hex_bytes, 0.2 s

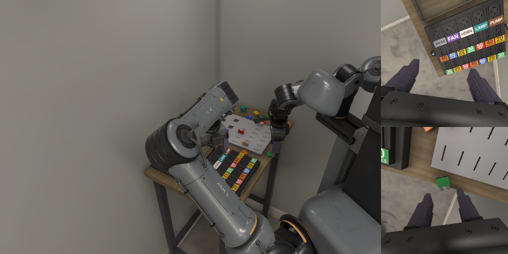R 310 890 911, 0 100 -1, 13 1 99, 47. L 27 745 739, 0 100 0, 91 0 41, 94. Base. Camera 948, -4 64 77, 100 7 0

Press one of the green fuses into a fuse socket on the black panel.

81080F8438057F7794935800800800800800800000800800800
